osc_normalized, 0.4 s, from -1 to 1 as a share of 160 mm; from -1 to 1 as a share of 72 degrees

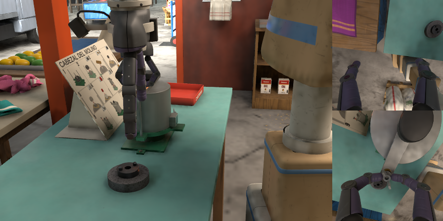R 448 -159 203, 0 0 -100, -98 -17 0, 16, tips 0 -18 130, 0 14 130. L 392 340 328, 0 0 -100, 0 -100 0, 126, tips 0 75 146, 0 -74 147. Base. Camera 323 855 522, 4 -93 -36, -100 -4 -3

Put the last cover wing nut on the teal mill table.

[0.001, -0.001, 0.040, 0.000, 0.000, 0.000, 1.00, 0.000, 0.008, 0.000, 0.000, -0.012, -0.004, 0.000, 0.000, 0.000, 0.000, 0.000, 0.000, -1.00, 0.000, 0.000, 0.000, 0.000, 0.000, 0.000, 0.000, 0.000, 0.000]
